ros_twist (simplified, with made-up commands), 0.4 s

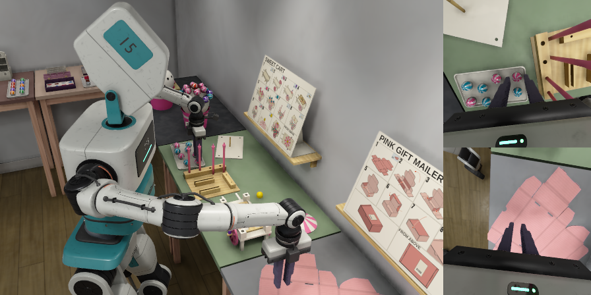R 583 -225 108, 0 0 -100, 89 45 0, 20. L 222 512 50, 0 0 -100, 39 -92 0, 38. Base. Camera 481 -1050 1054, -8 85 -52, 99 10 1

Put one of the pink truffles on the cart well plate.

right_twist: {linear: {x: 0.000, y: 0.000, z: 0.000}, angular: {x: 0.00, y: 0.00, z: 0.00}}
right_gripper: {position: 0.020}
left_twist: {linear: {x: 0.001, y: 0.001, z: -0.048}, angular: {x: 0.00, y: 0.00, z: 0.00}}
left_gripper: {position: 0.038}
cmd_vel: {linear: {x: 0.000, y: 0.000}, angular: {z: 0.000}}
